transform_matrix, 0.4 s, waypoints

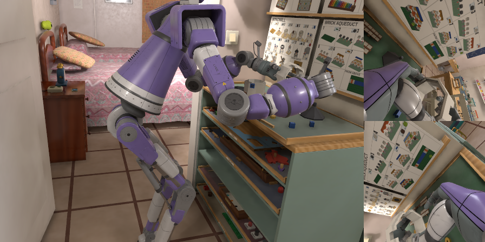R 492 -279 1011, 1 100 0, 91 -1 -42, 40, tips 15 9 124, 15 84 125, 6 43 74, -10 41 66. L 493 -162 1014, -2 -100 -2, -90 1 43, 93, tips 15 7 124, 24 -102 125, 6 -101 126, -10 -43 55. Base. Camera -307 -1200 1235, 30 89 -35, 95 -30 5
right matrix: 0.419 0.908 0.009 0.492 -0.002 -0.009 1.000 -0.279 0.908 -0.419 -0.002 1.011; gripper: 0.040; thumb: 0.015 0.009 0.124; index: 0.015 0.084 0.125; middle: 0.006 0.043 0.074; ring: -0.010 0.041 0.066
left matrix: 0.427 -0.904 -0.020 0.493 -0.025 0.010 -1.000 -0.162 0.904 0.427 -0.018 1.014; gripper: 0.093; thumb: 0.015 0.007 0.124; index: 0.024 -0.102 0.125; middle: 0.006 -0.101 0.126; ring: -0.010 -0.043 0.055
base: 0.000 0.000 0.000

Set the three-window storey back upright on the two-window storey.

right matrix: 0.419 0.908 0.008 0.492 0.000 -0.009 1.000 -0.279 0.908 -0.419 -0.004 1.011; gripper: 0.078; thumb: 0.015 -0.010 0.124; index: 0.022 0.104 0.125; middle: 0.005 0.087 0.124
left matrix: 0.426 -0.904 -0.020 0.493 -0.026 0.010 -1.000 -0.162 0.904 0.427 -0.019 1.014; gripper: 0.077; thumb: 0.016 -0.011 0.127; index: 0.023 -0.093 0.128; middle: 0.006 -0.093 0.126
